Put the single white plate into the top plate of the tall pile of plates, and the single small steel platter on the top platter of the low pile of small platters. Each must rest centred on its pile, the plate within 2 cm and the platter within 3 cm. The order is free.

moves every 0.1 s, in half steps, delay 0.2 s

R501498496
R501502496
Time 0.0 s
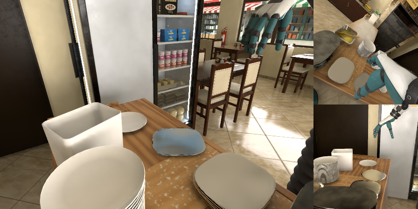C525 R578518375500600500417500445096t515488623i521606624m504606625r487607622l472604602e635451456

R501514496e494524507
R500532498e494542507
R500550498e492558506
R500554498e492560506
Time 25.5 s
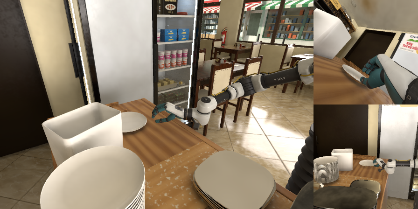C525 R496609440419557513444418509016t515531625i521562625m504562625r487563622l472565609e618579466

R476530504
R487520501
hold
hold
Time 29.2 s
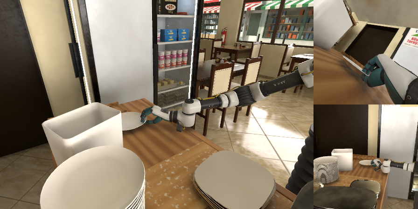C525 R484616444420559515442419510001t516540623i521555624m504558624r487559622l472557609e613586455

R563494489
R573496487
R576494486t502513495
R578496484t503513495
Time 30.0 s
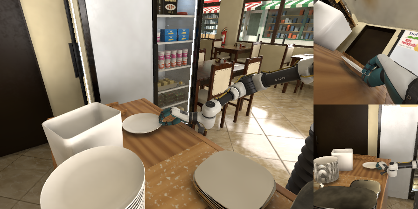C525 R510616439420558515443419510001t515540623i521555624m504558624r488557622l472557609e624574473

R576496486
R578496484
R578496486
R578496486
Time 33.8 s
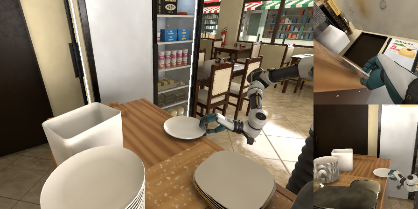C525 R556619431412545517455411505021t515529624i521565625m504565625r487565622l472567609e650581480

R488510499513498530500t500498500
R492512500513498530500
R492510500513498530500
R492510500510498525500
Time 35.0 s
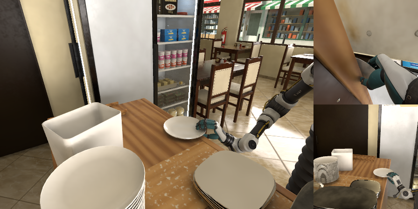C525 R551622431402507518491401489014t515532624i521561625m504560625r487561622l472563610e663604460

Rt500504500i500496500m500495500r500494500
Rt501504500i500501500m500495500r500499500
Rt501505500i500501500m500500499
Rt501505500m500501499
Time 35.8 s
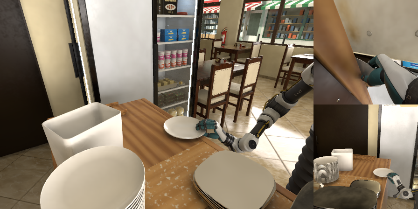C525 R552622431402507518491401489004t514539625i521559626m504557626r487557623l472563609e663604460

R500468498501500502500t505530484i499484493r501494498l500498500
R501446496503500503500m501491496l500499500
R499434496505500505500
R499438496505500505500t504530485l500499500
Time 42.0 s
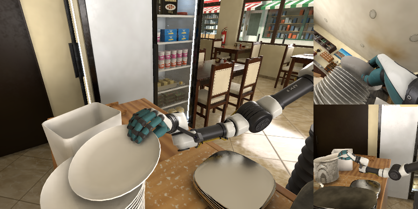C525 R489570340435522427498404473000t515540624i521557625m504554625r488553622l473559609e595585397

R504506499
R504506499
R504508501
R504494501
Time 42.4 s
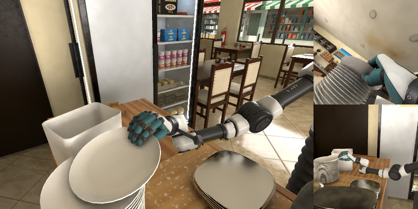C525 R489572340435521427498404474000t515540624i521557625m503554625r488553622l473559609e595584397

hold
hold
hold
hold
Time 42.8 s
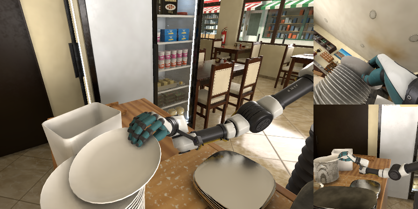C525 R489572340435521427498404474000t514540624i521557625m503554625r488554622l473559609e595584397

hold
R504494499500500500500t501525488i499488495m501493497r500498499
Rt500511496i500495498m500497499r500499500l500499500
Rt500499500i500501500m500501500r500501500l500501500
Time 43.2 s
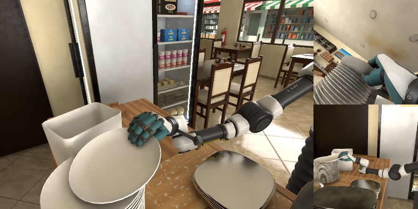C525 R489572340435521427498404473000t514540624i521557625m503554625r488554622l473559609e595584397

Rt500497500i500503500m500503500r500503500l500503500
Rt500496500i500505500m500505500r500505500
Rt500490500i500510500m500510500r500509499l500509500
Ri500505500m500508500r500509500l500506500
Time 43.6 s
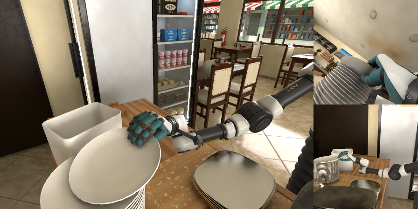C525 R489572340435521427498404473007t515537624i521560625m503557625r487557622l473562609e594584397

Rt500494500
R506496500
R512490509499500498500
R521480522500502494500
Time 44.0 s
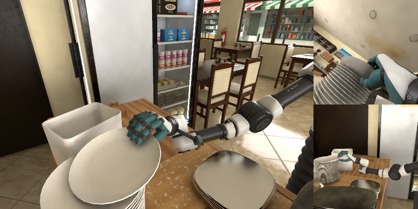C525 R489572340435521427498404474022t515528624i521565625m503565625r487565622l473568609e595584397

R533468535498502491500
R539460541496502491500
R535456533
R524458520497500497500
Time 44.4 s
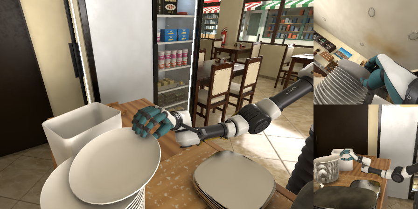C525 R494568346436524427492403475022t515528624i521565625m503565625r487566622l473568609e599592405

R504470499499500498500
R490488483
R482500473
R482506473
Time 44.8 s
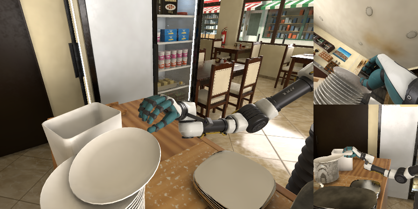C525 R495562347436524427490403476022t515528624i521565625m503565625r487566622l473568609e599592408

R483504475
R483504477
R484504480
R486504480
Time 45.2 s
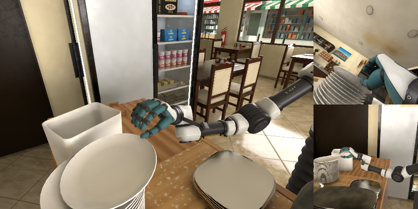C525 R491564343436524427490403476022t515528624i521565625m503565625r487566622l473568609e597589403

R486506480
R488506481
R493504486
hold
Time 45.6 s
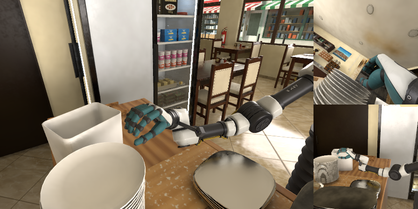C525 R488566339436524427490403476022t515528624i521565625m503565625r487566622l473568609e595585398

hold
hold
R504496501
hold
hold
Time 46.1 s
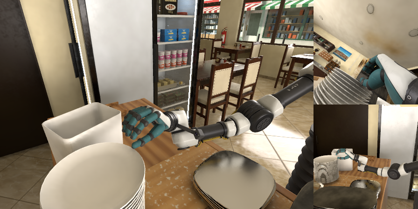C525 R487567338436524427490403476022t515528624i521565625m503565625r487566622l473568609e594582395

R502496500
hold
hold
R504496499
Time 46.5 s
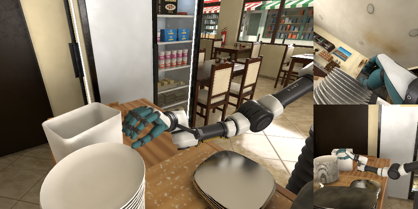C525 R486567338436524427490403476022t515528624i521565625m503565625r487566622l473568609e594582395

hold
R507494504t500489500i500511500m501511500r500511500l500511500
R516488512498500501500t501484500i500514500m501514500l500514500
R528480528r500511500
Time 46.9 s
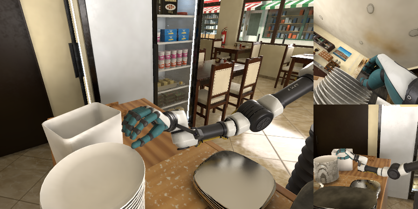C525 R486567338436524427490403476022t515528624i521565625m503565625r487566622l473568609e594582395

R541472543495500503500t500495500m500505500
R552464554493500504500
R559462560491500504500
R561460562491500504500
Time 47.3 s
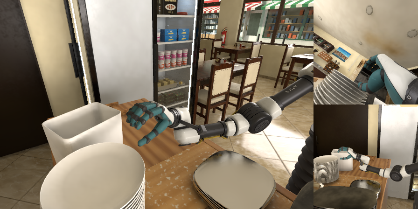C525 R491564343435523427491403478050t515513624i521579625m504579625r487579622l473581609e597588401

R557460560493500504500
R551464552493500504500
R540474539
R527482525496500501500
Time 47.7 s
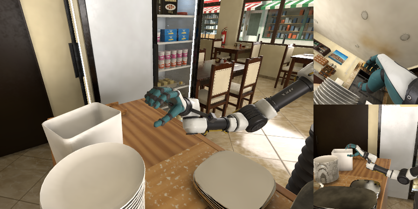C525 R502557355435517426494402483050t515514624i521579625m504579625r487579622l473582609e604596416

R514488512
hold
hold
hold
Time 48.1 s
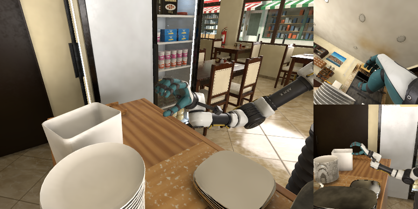C525 R507553361435514426494401486050t515514624i521579625m504579625r487579622l473582609e607598424

hold
hold
hold
hold
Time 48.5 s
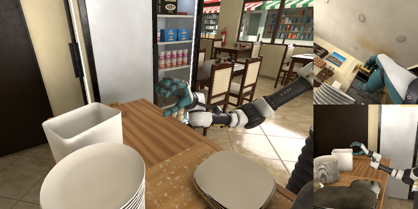C525 R507553361435514426495401486050t515514624i521579625m504579625r487579622l473582609e607598424

hold
hold
hold
hold
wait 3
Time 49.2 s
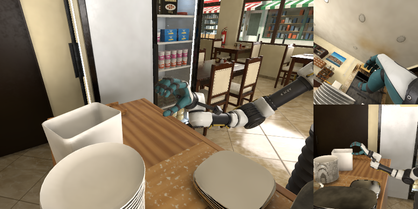C525 R507553361435514426495401486050t515514624i521579625m504579625r487579622l473582609e607598424

hold
hold
hold
hold
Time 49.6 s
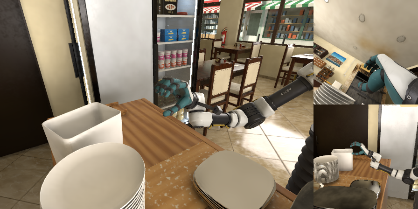C525 R507553361435514426495401486050t515514624i521579625m504579625r487579622l473582609e607598424

done
